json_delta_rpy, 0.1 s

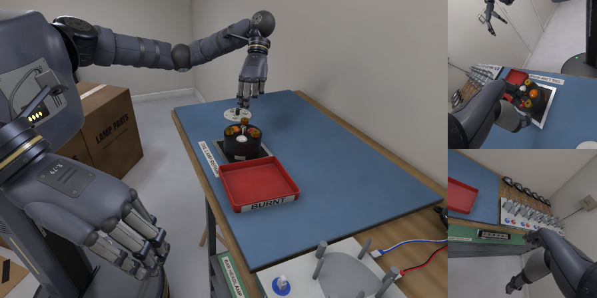R 430 -262 208, 0 0 -100, 100 0 0, 96, tips 15 -12 123, 21 106 124, 4 106 125, -13 107 122, -28 104 102. L 537 290 151, 0 0 -100, 11 99 0, 29, tips 15 -25 124, 24 -68 125, 6 -68 125, -10 -40 66, -21 -39 59. Base. Camera 595 -430 497, -14 79 -59, 98 18 1

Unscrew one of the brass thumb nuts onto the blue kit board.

{"left": {"position": {"x": 0.9, "y": -3.5, "z": -0.2}, "rotation": {"roll": 0.3, "pitch": 0.1, "yaw": -8.9}, "grip": 0.31, "little": {"little_x": -0.1, "little_y": -1.0, "little_z": 0.7}}}
